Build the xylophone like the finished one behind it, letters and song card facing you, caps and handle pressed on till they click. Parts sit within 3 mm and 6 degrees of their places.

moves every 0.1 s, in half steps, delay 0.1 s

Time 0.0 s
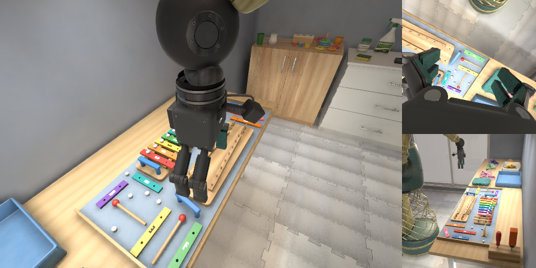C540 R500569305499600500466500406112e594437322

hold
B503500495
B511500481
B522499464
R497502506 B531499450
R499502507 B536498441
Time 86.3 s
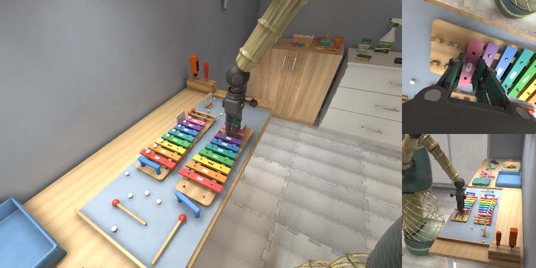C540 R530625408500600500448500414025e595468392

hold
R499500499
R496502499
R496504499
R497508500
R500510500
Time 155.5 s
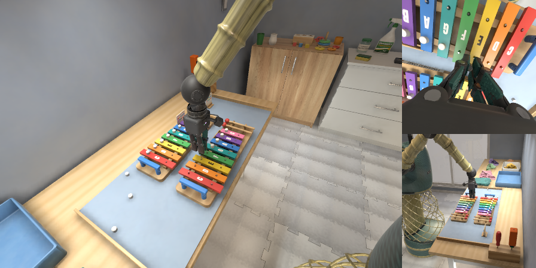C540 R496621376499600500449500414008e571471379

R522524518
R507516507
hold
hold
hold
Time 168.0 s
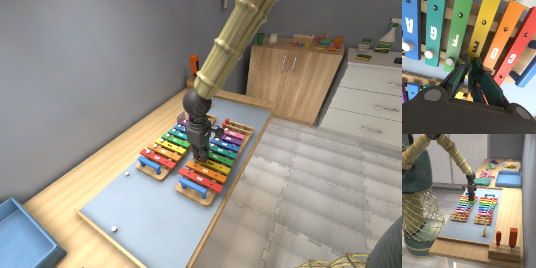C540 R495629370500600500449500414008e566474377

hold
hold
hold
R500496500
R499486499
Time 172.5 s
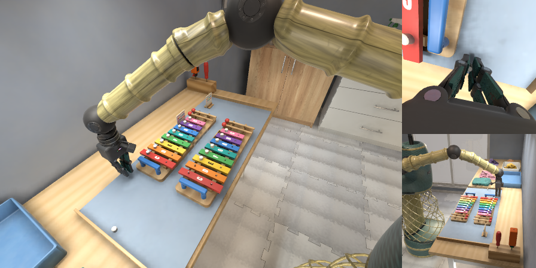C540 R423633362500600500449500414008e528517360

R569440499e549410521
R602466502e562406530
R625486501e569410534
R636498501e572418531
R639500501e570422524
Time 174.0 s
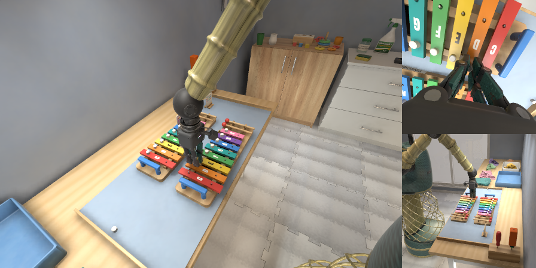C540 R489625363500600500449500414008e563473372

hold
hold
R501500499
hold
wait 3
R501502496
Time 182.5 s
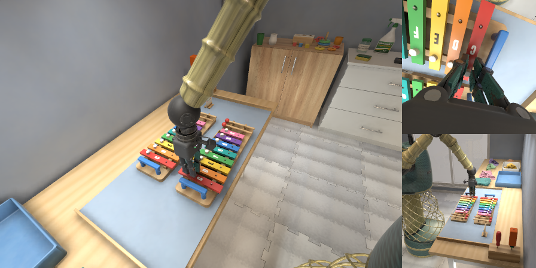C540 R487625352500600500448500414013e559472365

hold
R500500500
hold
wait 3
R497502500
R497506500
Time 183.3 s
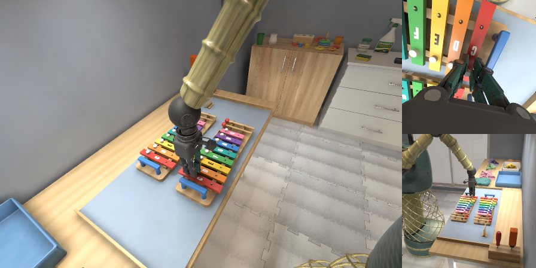C540 R487625352500600500449500414013e558472365

R500508500
R501510499
R501510499
R500510500
R500510500
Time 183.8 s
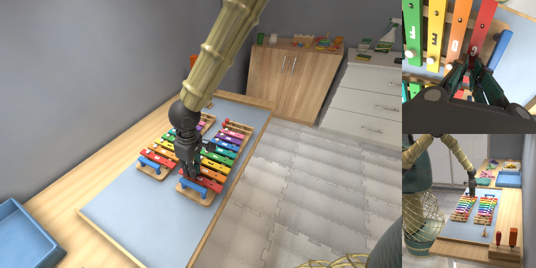C540 R487628352500600500449500414013e557473365

R500510500
R500510500
R500514500e493512507
R500518500
R500522500
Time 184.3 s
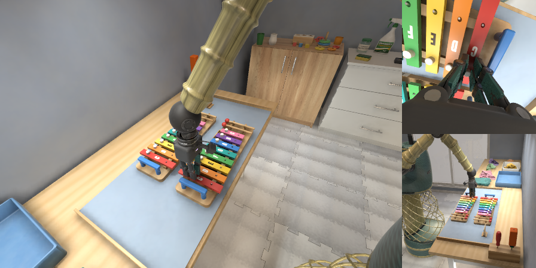C540 R487629352499600501448500414013e556474365

R501526501
R501528501
hold
hold
hold
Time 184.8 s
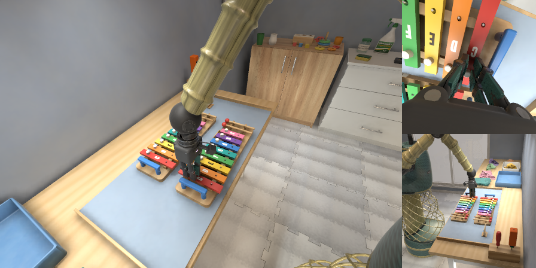C540 R487630352499600501449500414013e556474365

R501512501
R501504501
hold
R503504500500500497510
hold
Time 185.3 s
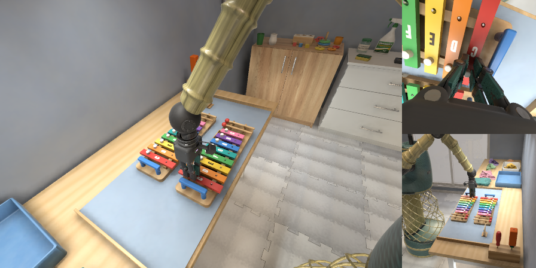C540 R487630352499600500449500414013e556474365

hold
R500504500
R500502500
R500490500
R500474506500502500500
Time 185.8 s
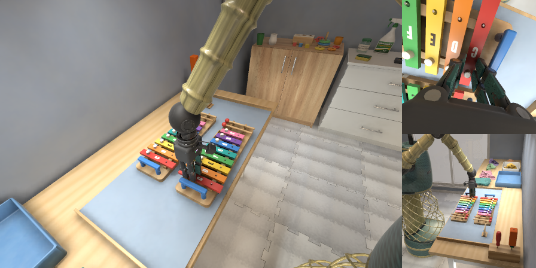C540 R487630352500600500449500414023e556474365

R502448524500510500500
R507434548500518500504
R513448583500528500500e555478538
R515476610500536500500e546498548
R516494627500542500500e537508548
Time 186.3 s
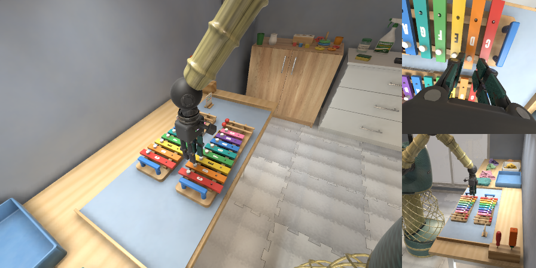C540 R489617366500600500435500424027e566468370

R518498631500544500500e531512546
R519498630501544499500e527514544
R519500630501544499500e523518540
R519502630501546499500e521520539
R519502630501546501500
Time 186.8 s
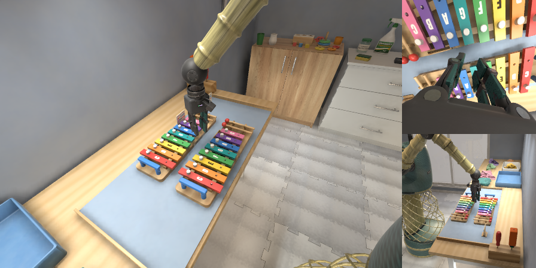C540 R494616401500600499410500457027e575472383

R519500630501544501500
R519500630503544500500
R516500630501544499500e508534535
R516500630501544499500e510540539
R519502630503544500500e507542537
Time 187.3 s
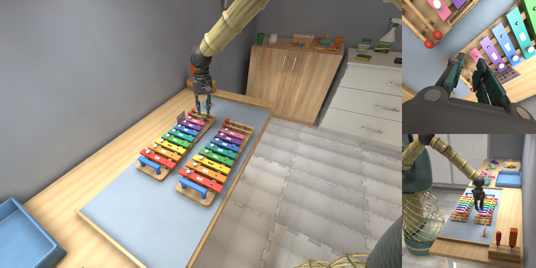C540 R499616437500600499400500498027e580479394

R519500630503544500500
R517500628503544500500
R517500628503544500500
R516500615503540500500
R512500596501532501500
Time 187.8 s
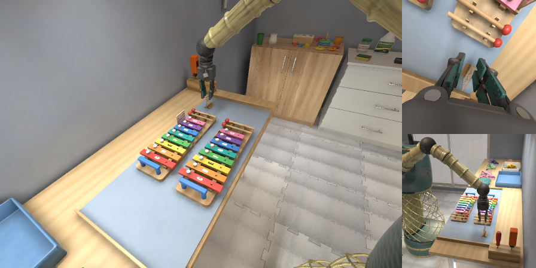C540 R505616472500600500408501539027e580493403

R508500562501520501500e502538521
R504500531503512500500e502520513
R500498508e497506503
hold
hold
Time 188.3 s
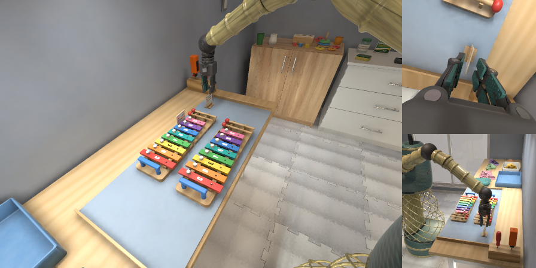C540 R506617485500600500414500551027e580502408

hold
hold
R499514499
R499530499
R499538499
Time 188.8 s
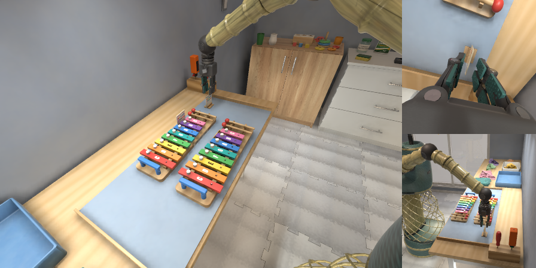C540 R506619484500600500414500551027e579502408

R499536499
R500526497
R500514497
hold
hold
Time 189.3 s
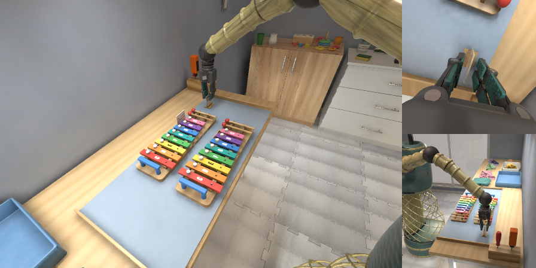C540 R506626484500600500414500551027e577507409

R500498500500500500472
hold
hold
hold
hold
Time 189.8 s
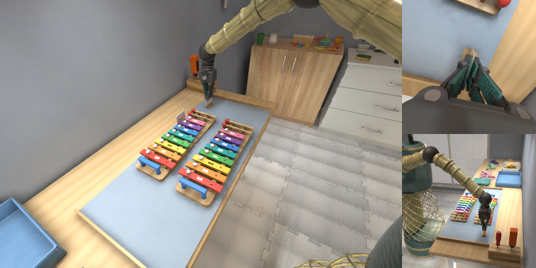C540 R506626484500600500414500551002e577507409

hold
R500486497
R501470493
R503440476
R503422453
R506430423
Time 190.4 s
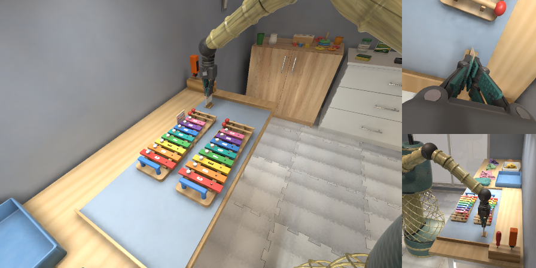C540 R506617481500600501414500551002e579501407

R510456398e520414458
R511480385
R510494381
R511500379
R510498378
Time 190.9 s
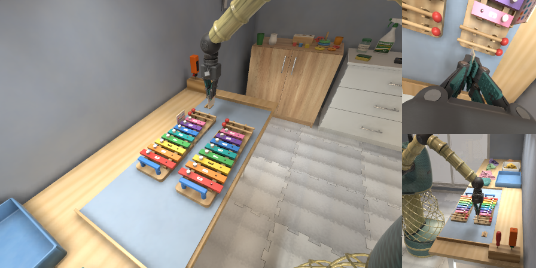C540 R509609453500600501414499551002e582479395

R511498379
R511500379e498452449
R510500384
R510502392
R507516413
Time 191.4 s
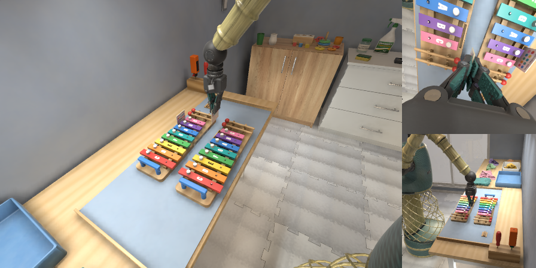C540 R512609421500600501414500551002e581464379

R503528440
R503534470
R501530490
R500516497
hold
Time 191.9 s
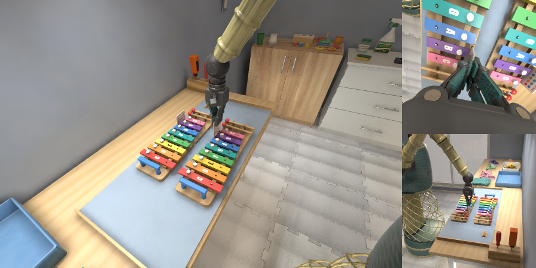C540 R513617410500600500414500551002e576463373

hold
hold
R500500500
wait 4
R501500499
R501502499
R500506497
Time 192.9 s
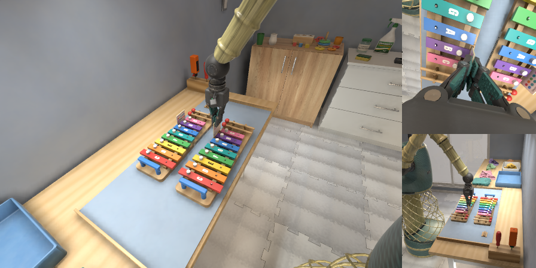C540 R513617409500600500414500551002e576463374

R499508499
R500510500
R501510499
R501510499
R500510500
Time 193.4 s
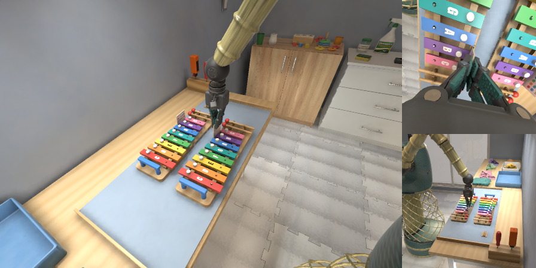C540 R513619409500600500414500551002e574464374

R500512500
R500512500
R500510500
R500508500
R499506499
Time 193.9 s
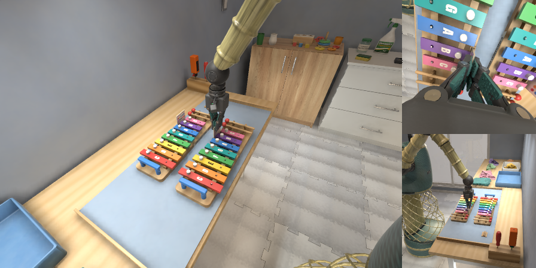C540 R513622409500600500414500551002e573466375

hold
R501500499
R501500499
hold
R500500500500500500510
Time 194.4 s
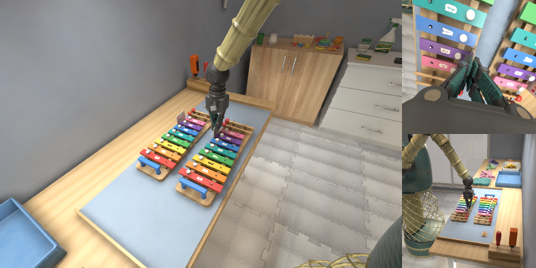C540 R513623409500600500414500551002e572467375

hold
hold
hold
hold
R500500500500500500492
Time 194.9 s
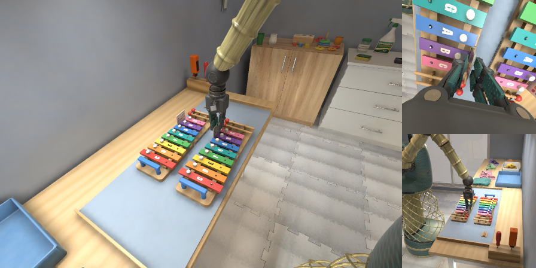C540 R513623409500600500414500551016e572467375

hold
hold
hold
hold
hold
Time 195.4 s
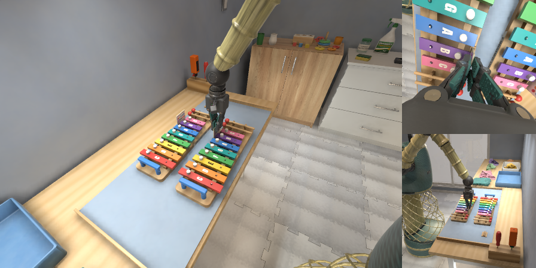C540 R513623409500600500414500551006e572467375

hold
hold
R499496499500500500527
R499492499
R500482500
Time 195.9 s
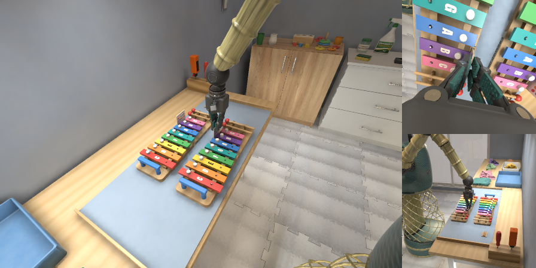C540 R513623409500600500414500551012e572467375

R501474499e520486499
R501470499e523484499
R504464501e521480495
R520442508
R540418516
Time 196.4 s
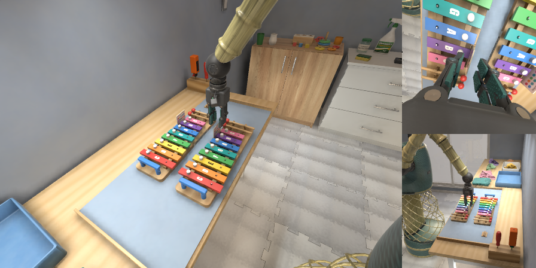C540 R514615410500600500414500551033e577463374

R569412526
R592426536500500500540
R602456540499500499540e597466513
R605484540499500499540
R596498537499500499529
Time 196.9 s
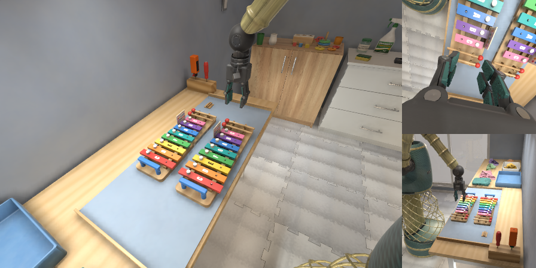C540 R536597418499600500414499551064e599450373

R580500531
R553500519
R526500510
R509500503
hold
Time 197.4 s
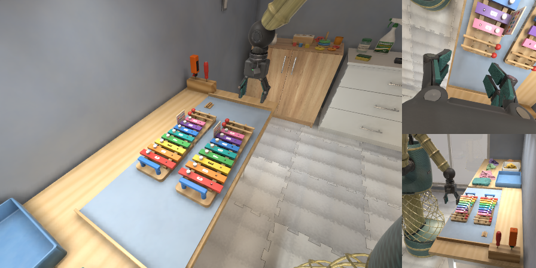C540 R551597424500600500414500551080e612448376

hold
hold
hold
hold
hold
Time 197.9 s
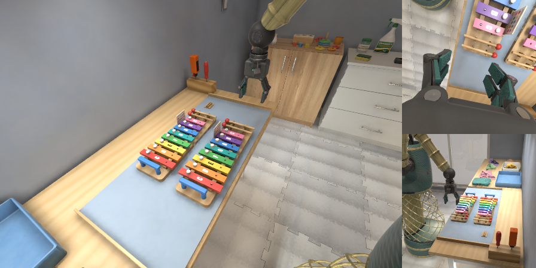C540 R551597424500600500414500551080e612448376

hold
hold
hold
hold
hold
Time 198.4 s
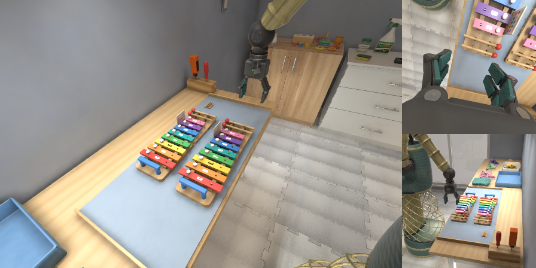C540 R551597424500600500414500551080e612448376

done
